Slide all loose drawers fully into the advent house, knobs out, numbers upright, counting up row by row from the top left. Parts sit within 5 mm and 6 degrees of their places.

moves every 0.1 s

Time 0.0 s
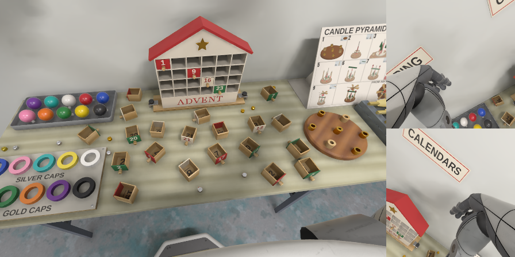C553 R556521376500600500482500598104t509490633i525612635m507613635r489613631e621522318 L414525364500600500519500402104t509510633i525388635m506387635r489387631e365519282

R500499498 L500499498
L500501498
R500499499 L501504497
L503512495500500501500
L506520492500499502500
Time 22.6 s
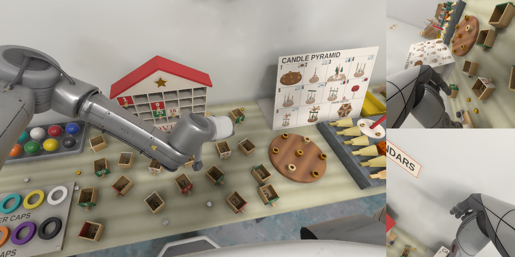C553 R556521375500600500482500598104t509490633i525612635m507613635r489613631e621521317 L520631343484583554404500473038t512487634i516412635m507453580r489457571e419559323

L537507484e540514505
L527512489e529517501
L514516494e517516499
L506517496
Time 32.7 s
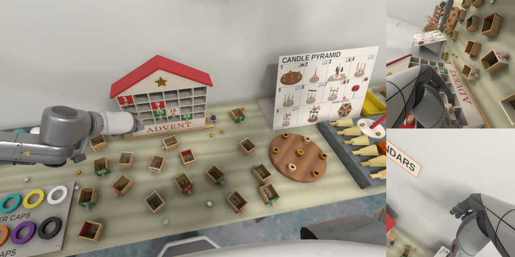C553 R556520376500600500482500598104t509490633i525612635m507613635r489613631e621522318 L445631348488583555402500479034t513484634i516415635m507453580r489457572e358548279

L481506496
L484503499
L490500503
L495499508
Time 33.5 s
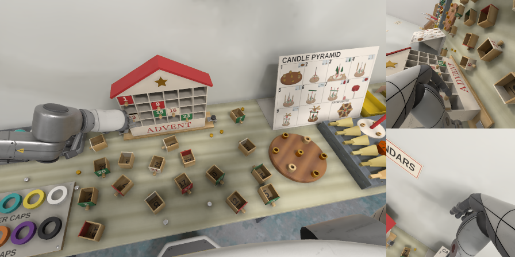C553 R556520376500600500482500598104t509490633i525612635m507613635r489613631e621521317 L437633352488583554402500479034t513484634i516415635m507453580r489457572e357548276

L498499507
hold
hold
hold
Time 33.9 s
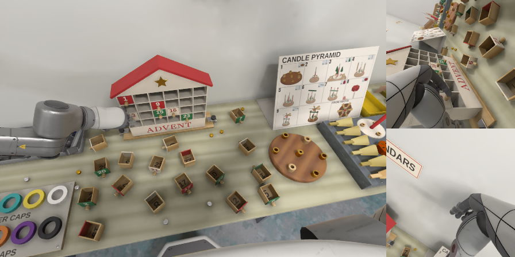C553 R556520376500600500482500598104t509490633i525612635m507613635r489613631e621521318 L437633354489583554402500479034t513484634i516415636m507453580r489457572e358547278

L501499495t500502500i500498500
L501497490t500503500i500496500
L499492485500499500500i500497500
L495489481500498500500i500499500e495488490
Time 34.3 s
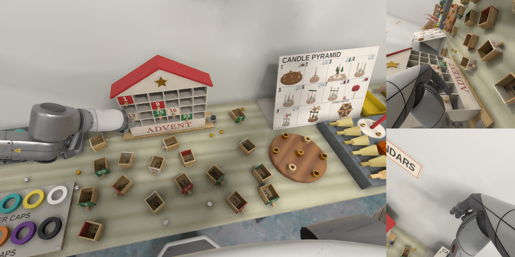C553 R556520376500600500482500598104t509490633i525612635m507613635r489613631e621521317 L437632350488583554402500478038t513486634i516412635m507453580r489457572e357547275

L487491473500497500500e489491478
L480496466500496500500e485498467
L474501458500494500500e483501458
L471502456500493500500
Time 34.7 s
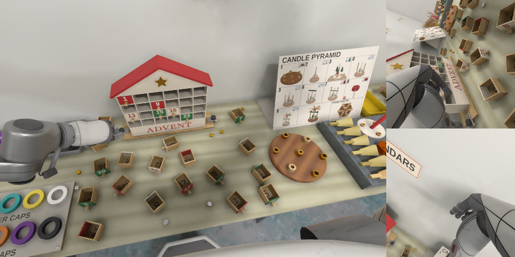C553 R556520376500600500482500598104t509490633i525612635m507613635r489613631e621521318 L428630336484583554404500472038t513486634i516412636m507453580r489457572e351544262

L473503458500493500500
L477503465500494500500
L484509474500496500500
L489515482500497501500
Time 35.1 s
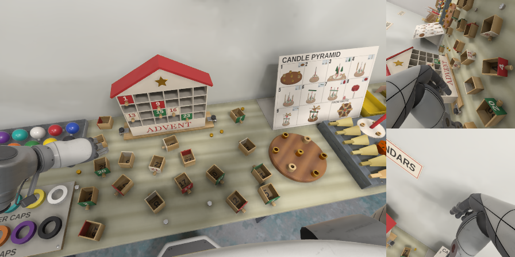C553 R556520376500600500482500598104t509490633i525612635m507613635r489613631e621521318 L419633323480583553406500465038t513486634i516412636m507453580r489457572e346545246

L494518490
L497517495
L499511498
hold
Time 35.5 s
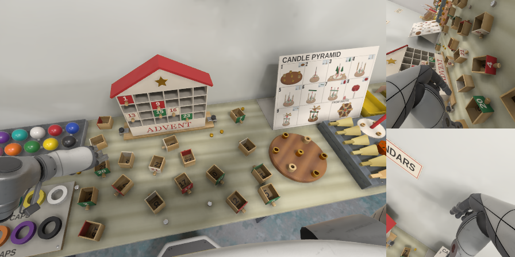C553 R556520376500600500482500598104t509490633i525612635m507613635r489613631e621521318 L418639321479583552407500463038t513486634i516412636m507453580r489457572e346550244

hold
hold
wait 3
L501498499
hold
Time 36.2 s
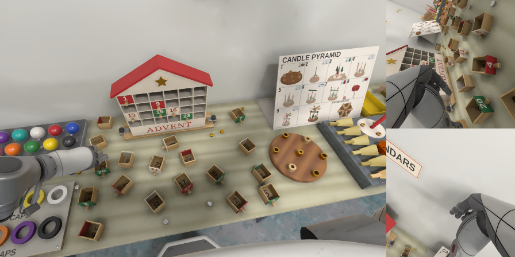C553 R556520376500600500482500598104t509490633i525612635m507613635r489613631e621521318 L418639321479583552407500464038t513486634i516412636m507453580r489457572e346550244

hold
hold
L500506499
L500514499
L500523499500500499500
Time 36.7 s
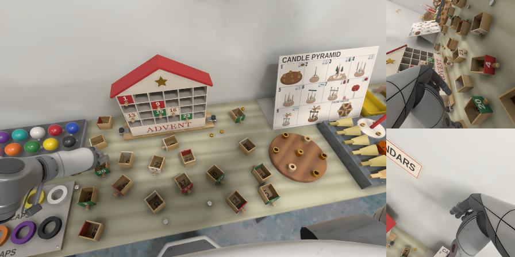C553 R556520376500600500482500598104t509490633i525612635m507613635r489613631e621521318 L418641321479583552407500464038t513486634i516412636m507453580r489457572e346552244

L499529498t500499500i500502500
L500531498t501496500i500505500
L500528499t501492500i500508500
L500522499t502490500i500510500
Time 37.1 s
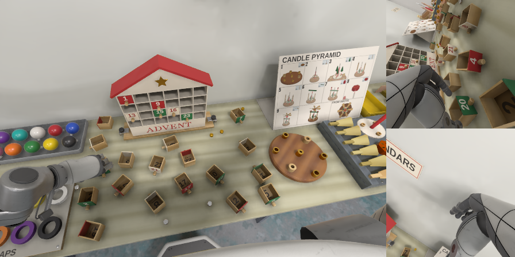C553 R556520376500600500482500598104t509490633i525612635m507613635r489613631e621521318 L418652321480583552407500464034t513484634i516415636m507453580r489457572e347563244

L500515499t502492500i500507500
L501507499t501493500i500505500e502505505
Lt499500500i500505499r500500499
Lt500495499i501511498m500500497r500500497
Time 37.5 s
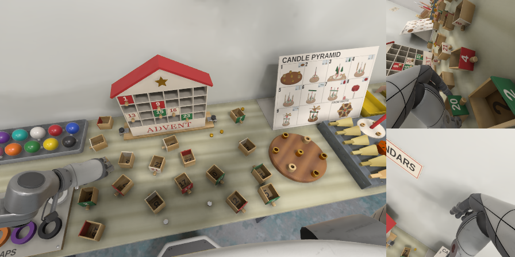C553 R556520376500600500482500598104t509490633i525612635m507613635r489613631e621521318 L418657321480583552407500464025t514478634i516421636m507453580r489457571e347566245

Lt500489498i502515497
Lt501487497i502513497m500500496r500500497
Lt501484497i501514497m500500497r500500497
Lt501484497m500500497r500500497
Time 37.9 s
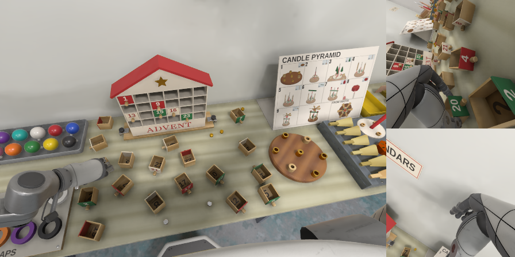C553 R556520376500600500482500598104t509490633i525612635m507613635r489613631e621522318 L418657321480583552407500464025t514479634i517424635m507453576r489457567e347566245

Lt501484497m500500497r500500497
Lt501485497m500500497r500499497
Lt501485497i502515497m500500497r500499497
L500498499t501485497m500500497r500499497
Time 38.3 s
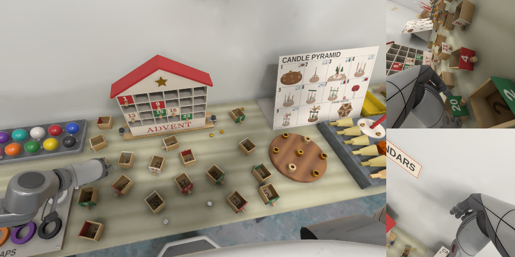C553 R556520376500600500482500598104t509490633i525612635m507613635r489613631e621521318 L418657321480583552407500464025t514479634i516423635m507453572r489456563e347566245

L500492499t500485497m500500497
L501485499t500485498m500499497r500499498
L503475501500501500500t500485498
L507470503499502500500t500485497r500498499
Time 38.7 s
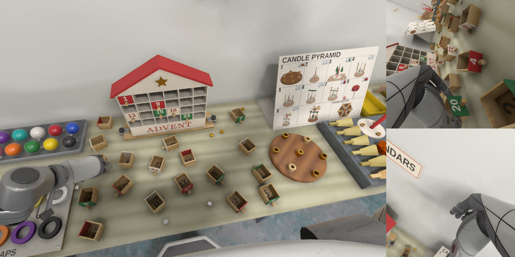C553 R556520376500600500482500598104t509490633i525612635m507613635r489613631e621522318 L419650322480583552407500464025t514479634i516424635m507452568r489455561e347561245

L513472506498503500500t500484497
L520480510498505499500t500485497
L529487516497507499500t500485497
L537491521496509499500t500485497
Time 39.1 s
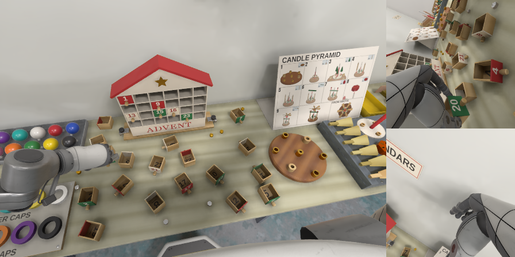C553 R556520376500600500482500598104t509490633i525612635m507613635r489613631e621522318 L428643327485585550404500472025t514479634i516423635m507452568r489453560e348554254

L543491525495511499500t500485497
L547491526494511499500t500485497
L548491526494512499500t500485497
L546491525494511500500t500485497
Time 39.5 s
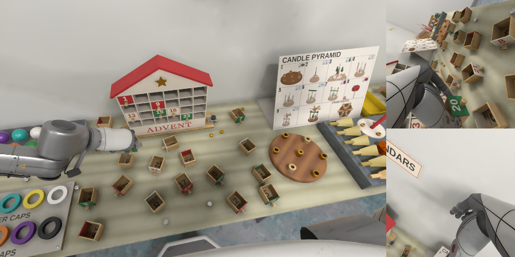C553 R556520376500600500482500598104t509490633i525612635m507613635r489613631e621521318 L447640337494589545401500488025t514479634i516423635m507452568r489453560e358549278

L539492523495510500500t500485497
L530493521497507500500t500485497
L517496518498504499500t500485497
L507497514499502499500t500485497
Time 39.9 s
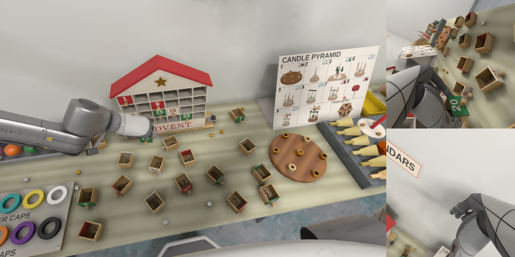C553 R556520375500600500482500598104t509490633i525612635m507613635r489613631e621521317 L458638345498591541400499496025t514479634i516423635m507452568r489453560e369542294

L501498508t500485497
Lt500485497
Lt500485497
Lt500485497
Lt499485497
Lt499485497
L499500498t499485497
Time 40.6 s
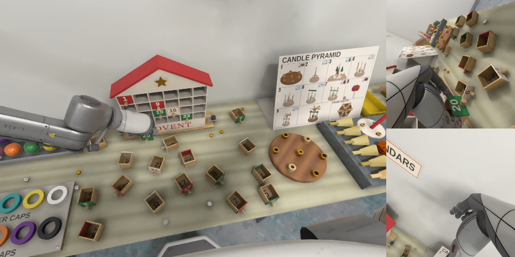C553 R556520376500600500482500598104t509490633i525612635m507613635r489613631e621521317 L459638348499591541400500497025t514479634i516423635m507452568r489453560e371542295

Lt499485497
Lt499485497
Lt499485497
Lt499485497
Lt499485497
L499499500t499485497
L498499503500501500500t499485497
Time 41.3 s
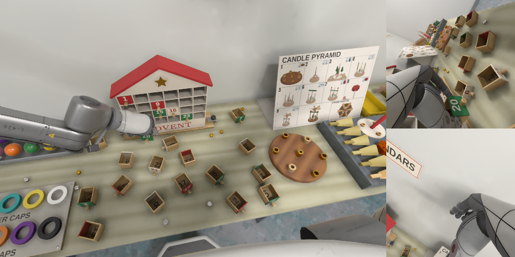C553 R556520376500600500482500598104t509490633i525612635m507613635r489613631e621521317 L458638347499591541400500497025t514479634i516423635m507452568r489453560e370542295

L498499506t499485497
L498499509t499485497
L498499509t499485497
L498499507t499485497
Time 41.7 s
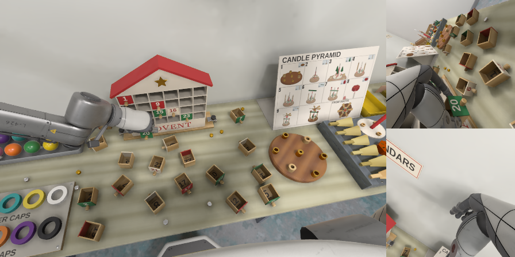C553 R556520376500600500482500598104t509490633i525612635m507613635r489613631e621521317 L458638351499591541400500498025t514479634i516423635m507452568r489453560e372541296

L498498503t499485497
L499497501501499500500t499485497
L500498500503497500500t499485497
L501501500506494500500t499485497e494517495
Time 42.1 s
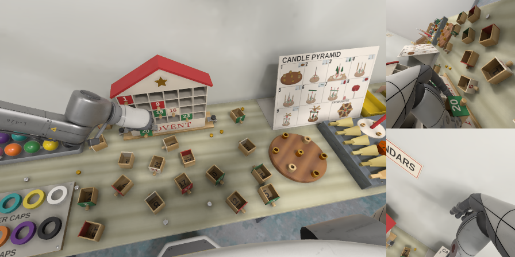C553 R556520375500600500482500598104t509490633i525612635m507613635r489613631e621521317 L457638352498591542400500496025t514479634i516423635m507452568r489453560e371542296

L502503501509491501500t499485497
L503503501511490501500t499485497
L503503502510491501500t499485497
L502502504507494501500t498485497
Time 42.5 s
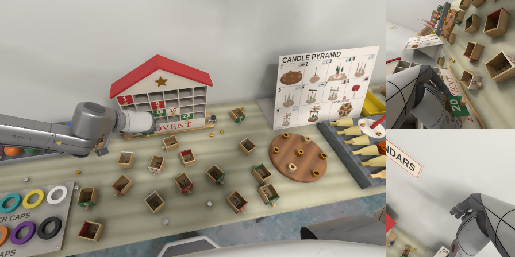C553 R556520376500600500482500598104t509490633i525612635m507613635r489613631e621521317 L458639354491585552401500484025t514479634i516423635m507452568r489453560e369552293

L500501508504497500500t498485497
L499501510t498485497
L498501511t498485497
L498500510500500500500t498485497
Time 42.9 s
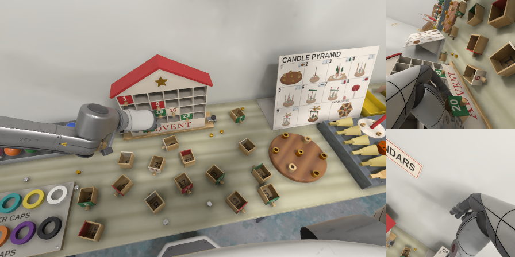C553 R556520376500600500482500598104t509490633i525612635m507613635r489613631e621521317 L458640358490583555402500481025t514479634i516423635m507452568r489453560e370555294

L498499507t498485497
Lt498485497
Lt498485497
Lt498485497
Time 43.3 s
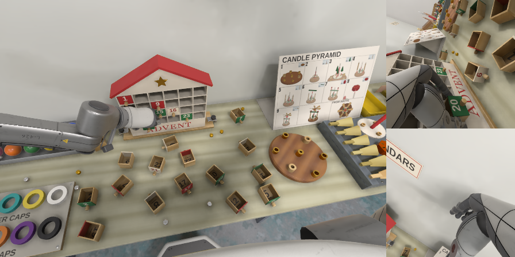C553 R556520375500600500482500598104t509490633i525612635m507613635r489613631e621521317 L458640360489583555402500481025t514479634i516423635m507452568r489453560e370554294

Lt498485497
Lt499492499i501508499
Lt500501500i500501500
Li500499500
hold
Lt500500499i500499500
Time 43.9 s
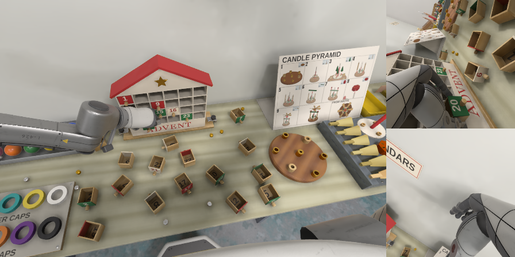C553 R556520375500600500482500598104t509490633i525612635m507613635r489613631e621521317 L458640360489583555402500481028t513481634i516421636m507452568r489453560e370554294

Lt500501500i500499500
Lt499505500i500495500m500500501
Lt499504500i500494499m500501506r500502505
Lt500502500r500503507
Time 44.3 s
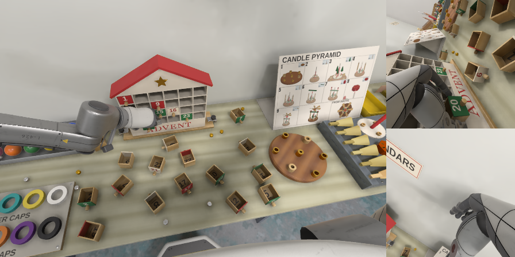C553 R556520376500600500482500598104t509490633i525612635m507613635r489613631e621521317 L458640360489583555402500481034t513485634i516416635m507452572r489455563e370554294

Lt500499500i500498500m500500507r500503507
L500499496t500499500i500499500m500500506r500501506
L501499491m500500505
L502500484
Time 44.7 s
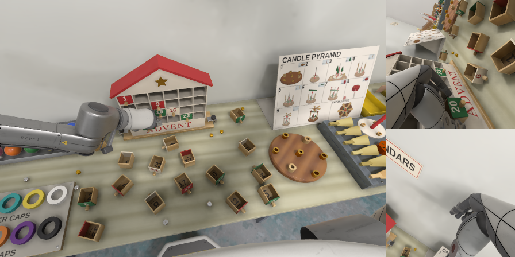C553 R556520375500600500482500598104t509490633i525612635m507613635r489613631e621521317 L458640358489583555402500481034t513484634i516415635m507453579r489456570e370555294

L503501478m500500502r500500501
L500504477r500500501
L496506481
L489508486
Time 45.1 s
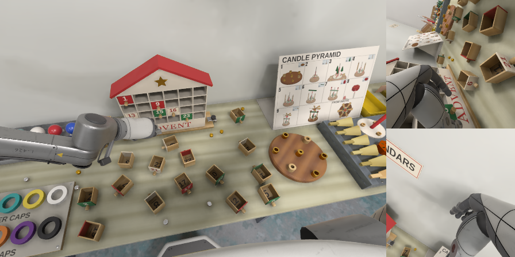C553 R556520376500600500482500598104t509490633i525612635m507613635r489613631e621521318 L458641351489583555402500481034t513484634i516415635m507453580r489456571e367557291

L483507492
L482505496
L485502500
L490500504
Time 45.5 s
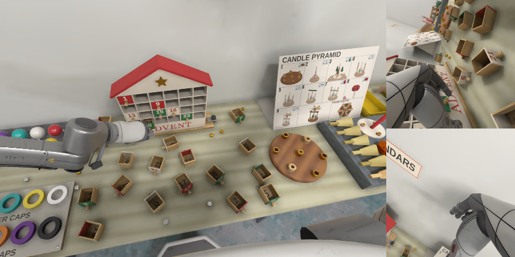C553 R556520376500600500482500598104t509490633i525612635m507613635r489613631e621521318 L451644349490583555402500481034t513484634i516415635m507453580r489456571e363559285

L494499508
L496499512
L497499513
L498499512
